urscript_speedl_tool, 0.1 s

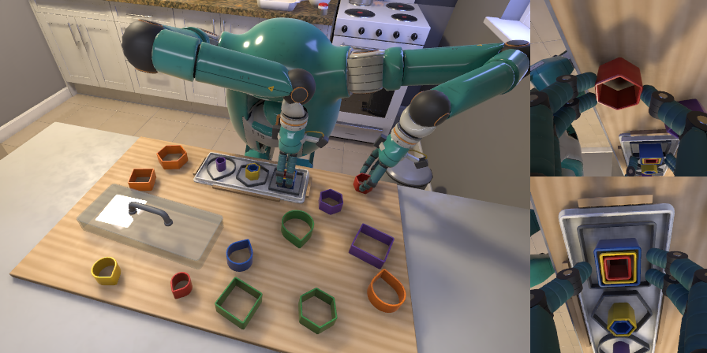R 76 509 561, 0 100 0, -24 0 -97, 54, tips 0 -36 145, 12 35 147, -12 35 147. L 280 517 552, -25 96 12, -41 1 -91, 41, tips 0 29 145, 12 -29 146, -12 -29 146. Base. Camera 1424, 3 68 73, 100 -4 0

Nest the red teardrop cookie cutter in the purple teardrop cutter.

speedl(in_tool([-0.019, 0.043, -0.118, 0.03, -0.06, -0.13]), a=5) # right
rq_move(144) # right
set_thumb([0.000, 0.000, 0.000]) # right
set_index([0.000, 0.000, 0.000]) # right
set_middle([0.000, 0.000, 0.000]) # right
speedl(in_tool([-0.104, 0.024, -0.094, 0.04, 0.00, 0.12]), a=5) # left
rq_move(203) # left
set_thumb([0.000, 0.009, 0.002]) # left
set_index([0.000, -0.010, 0.000]) # left
set_middle([0.000, 0.000, 0.000]) # left
set_base([0.000, 0.000, 0.00])
